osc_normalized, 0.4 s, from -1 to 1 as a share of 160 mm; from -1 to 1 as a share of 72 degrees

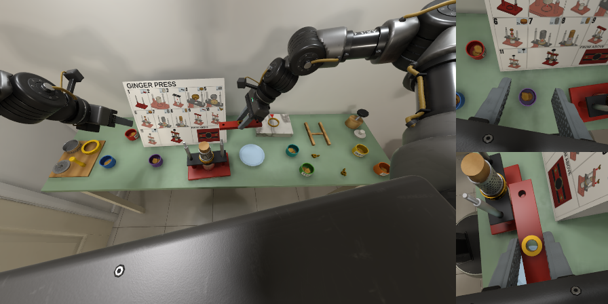R 499 -149 209, 6 48 -87, 99 -12 0, 30. L 529 255 277, 48 -22 -85, -42 -91 0, 53. Base. Camera 117 -14 648, 51 -11 -85, -21 -98 0

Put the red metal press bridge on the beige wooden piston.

[0.035, 0.583, 0.171, -0.003, 0.002, 0.007, 0.66, 0.003, 0.001, 0.003, 0.000, 0.000, 0.000, 0.04, 0.000, 0.000, 0.000]
